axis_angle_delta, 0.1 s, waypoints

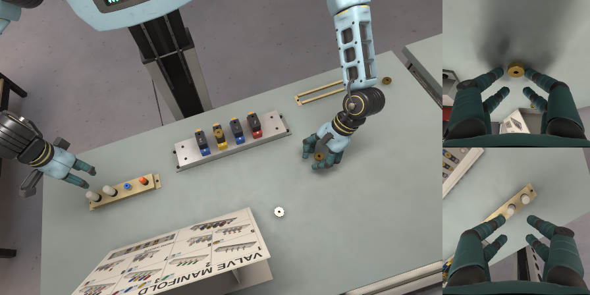R 411 -300 171, 0 0 -100, -61 -79 0, 33, tips 18 -24 131, 19 25 131, -19 25 131, -19 -24 131. L 526 325 23, 11 -42 -90, 97 25 0, 31, tips 18 20 131, 19 -28 131, -19 -19 131, -19 20 131. Base. Camera 765 67 763, -45 1 -89, 29 95 -14

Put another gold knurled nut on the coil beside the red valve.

right position: 0.3 0.2 0.0; rotation: 0.08 -0.20 0.98 0.9; index: 0.0 -0.1 0.0; middle: 0.0 0.0 0.0; ring: 0.0 0.0 0.0
left position: -1.3 -2.3 3.1; rotation: 0.03 -0.04 1.00 10.2; gripper: 1.8; thumb: 0.0 -0.6 -0.1; index: 0.0 0.8 -0.1; middle: 0.0 0.8 -0.2; ring: 0.0 -0.8 -0.2
base: -0.1 -0.1 0.0
